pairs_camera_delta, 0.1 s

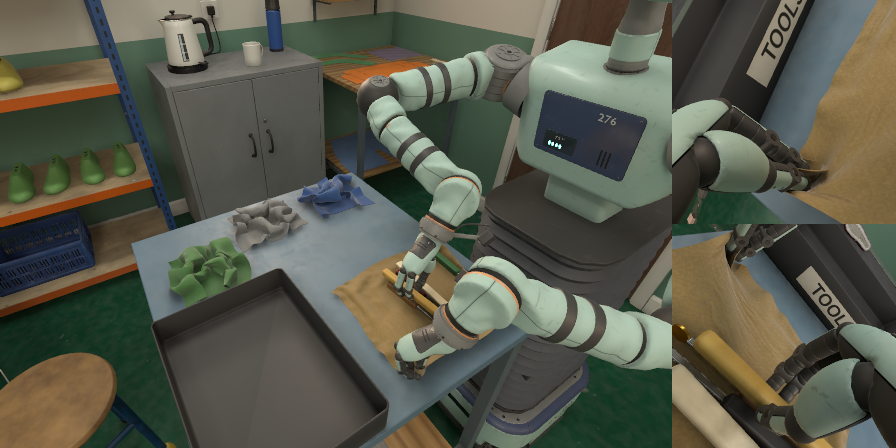R 150 129 725, 1 79 61, -80 37 -48, 11, tips 13 29 104, 19 52 105, 4 52 105. L 129 235 600, 15 78 61, 98 -19 0, 0, tips 14 -36 106, 20 -43 106, 6 -40 106. Base. Camera 576, -1 -80 -60

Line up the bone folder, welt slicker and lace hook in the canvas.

R: position x=+0 y=+2 z=+1 grip=-11 thumb thumb_x=+2 thumb_y=+18 thumb_z=-7 index index_x=-1 index_y=-12 index_z=-4 middle middle_x=+0 middle_y=-7 middle_z=-3 | L: position x=+0 y=+0 z=+0 thumb thumb_x=+1 thumb_y=-26 thumb_z=-11 index index_x=-5 index_y=+17 index_z=-8 middle middle_x=-2 middle_y=+8 middle_z=-5 | base forward=+0 left=+0 turn_left=+0.0
